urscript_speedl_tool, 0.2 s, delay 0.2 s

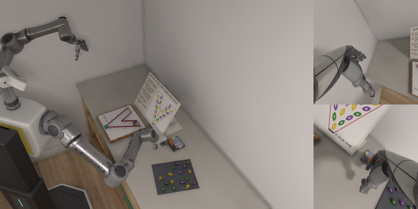R 40 1506 1208, -2 100 0, 80 2 60, 19, tips 16 26 122, 18 75 124, 6 47 80, -11 43 71. L -490 1054 1630, 0 100 0, -29 0 -96, 104, tips 9 10 133, 25 -112 135, 6 -113 135, -11 -113 131. Base. Camera 1547, 1 68 73, 100 -1 0

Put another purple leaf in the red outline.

speedl(in_tool([-0.216, 0.048, -0.011, 0.25, 0.01, 0.35]), a=5) # right
rq_move(209) # right
set_thumb([0.000, 0.000, 0.000]) # right
set_index([0.000, 0.000, 0.000]) # right
set_middle([0.000, 0.000, 0.000]) # right
set_ring([0.000, 0.000, 0.000]) # right
speedl(in_tool([0.000, 0.000, 0.000, 0.00, 0.00, 0.00]), a=5) # left
rq_move(0) # left
set_thumb([0.000, 0.000, 0.000]) # left
set_index([0.000, 0.000, 0.000]) # left
set_middle([0.000, 0.000, 0.000]) # left
set_ring([0.000, 0.000, 0.000]) # left
set_base([0.000, 0.000, 0.00])
